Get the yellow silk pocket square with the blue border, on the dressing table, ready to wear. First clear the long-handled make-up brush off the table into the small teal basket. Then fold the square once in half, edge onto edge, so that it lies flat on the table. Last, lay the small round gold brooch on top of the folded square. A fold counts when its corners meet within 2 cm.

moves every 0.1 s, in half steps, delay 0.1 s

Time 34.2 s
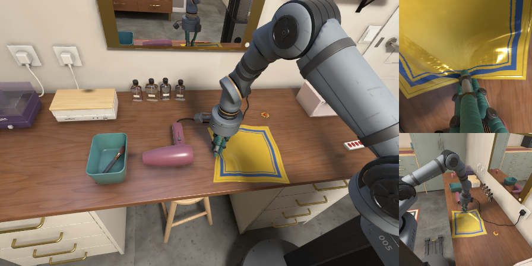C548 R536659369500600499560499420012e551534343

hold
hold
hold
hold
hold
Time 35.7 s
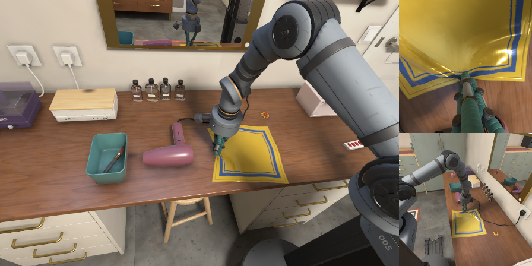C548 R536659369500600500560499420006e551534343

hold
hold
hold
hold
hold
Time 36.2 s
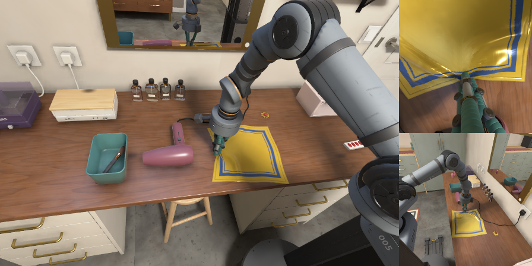C548 R536659369500600500560499420006e551534343

hold
hold
hold
hold
hold
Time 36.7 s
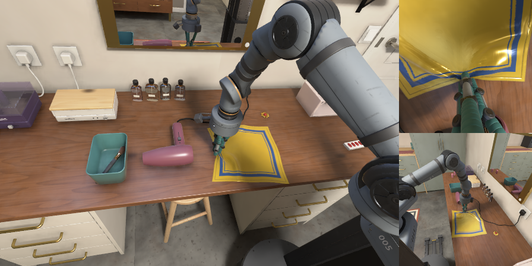C548 R536659369500600500560499420006e551534343

hold
hold
hold
hold
hold
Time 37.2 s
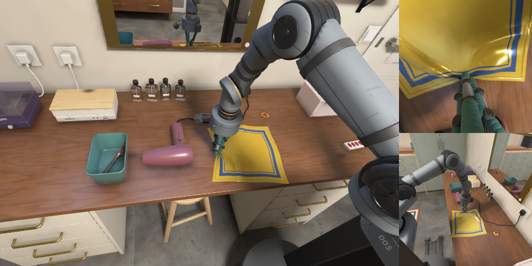C548 R536659369500600500560499420006e551534343

hold
hold
hold
hold
hold
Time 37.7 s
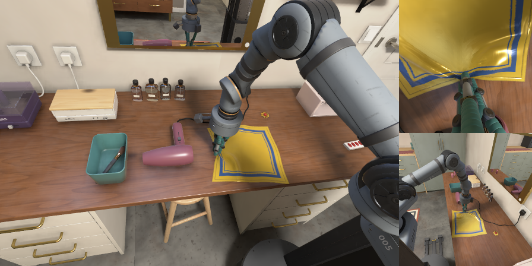C548 R536659369500600500560499420006e551534343

hold
hold
hold
hold
hold
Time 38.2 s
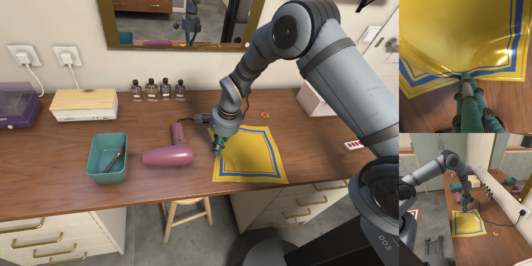C548 R536659369500600500560499420006e551534343

hold
hold
R500502500
hold
R500504500
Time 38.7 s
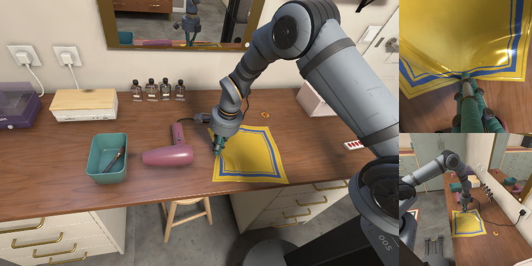C548 R536659369500600500560499420006e551534343

hold
hold
hold
R503496499
R504480500
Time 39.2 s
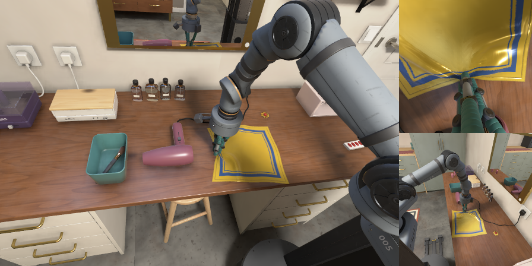C548 R537659369500600499560499420006e551533343

R513462502
R521448502
R534446503
R548450506
R560460510499500497500
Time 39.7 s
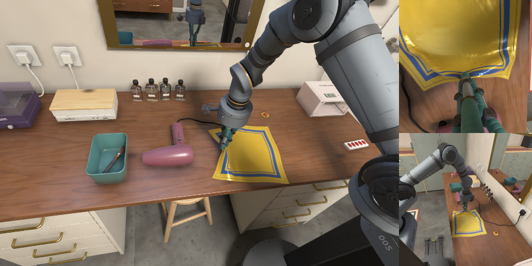C548 R543647369500600500560500420006e555525341

R569472510499500493500
R572484509501500489500
R570494508501500489500
R564502507501500489500
R552506508
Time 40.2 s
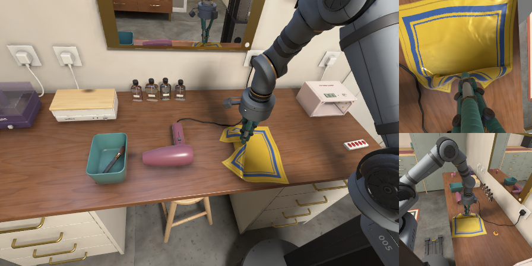C548 R561642372506600500560496420006e565517342

R533506505500500496500
R515502501
R503500499501500498500
hold
hold
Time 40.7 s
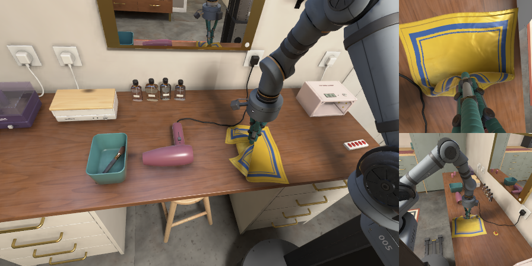C548 R567643372509600501560495420005e569518344

hold
R521508502500502496500
R544516502501504494500e516508517
R561524503501506494500
R567530504502506492500
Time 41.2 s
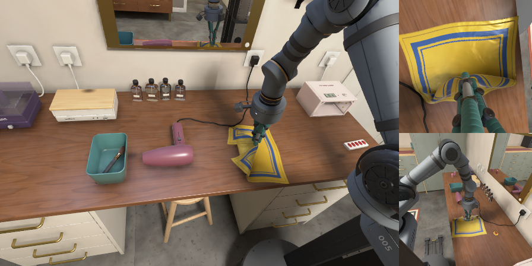C548 R573645373512599501558494419005e570519345

R565536503502504492500
R555538501501504494500
R544536502500504496500
R535532502
R526524502501502498500
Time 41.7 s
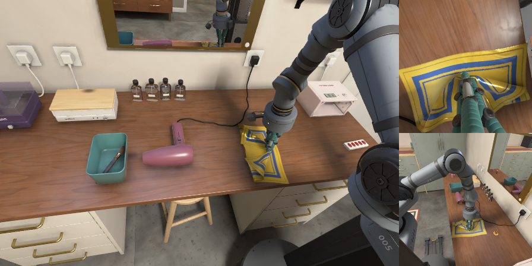C548 R589655373517599501554491417005e578527350

R516518499
R507510499
R503502499500500500500
hold
hold
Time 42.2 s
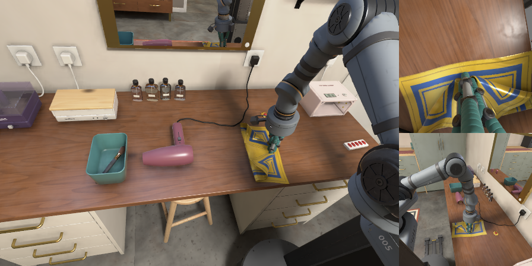C548 R592658373518598501554491416005e580530351

R506500492494494499540
R512500484489488499540
R514498485494488499540
R513498487498490499540
R511500487500490500540
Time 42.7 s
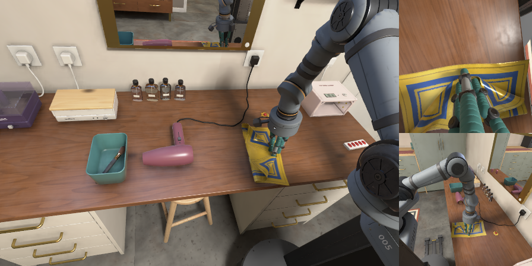C548 R594657371518598498560487421024e582529352

R511502487502492501540
R512502490500494500540
R512504488500496500540
R510504489500498500540
R511504487501500498540
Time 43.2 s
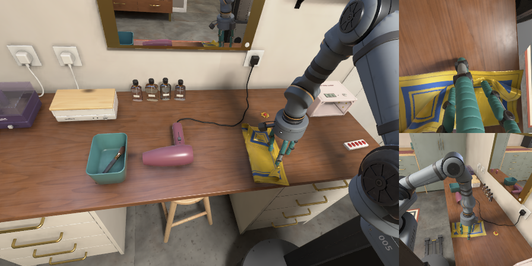C548 R597657368517599500564489424069e584528349

R511506487501500498540
R511506487500500500540
R510506489500500500535
R512506490
R512506490
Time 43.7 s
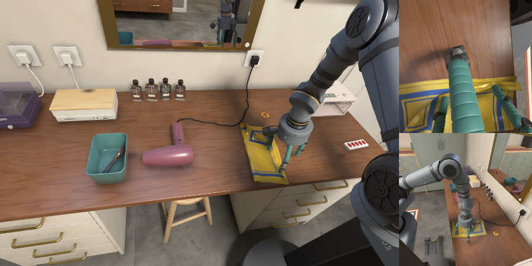C548 R600658364517598501565489424114e586529346

R510506489
R509506491
R505504494
hold
R501504498
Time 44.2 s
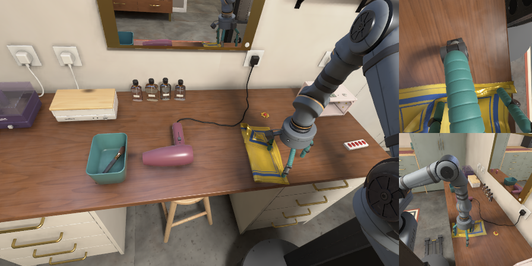C548 R602660362517599501565490424128e588530344

hold
hold
R500494500493500496500
R500486500485500495500
R501486503478500496500
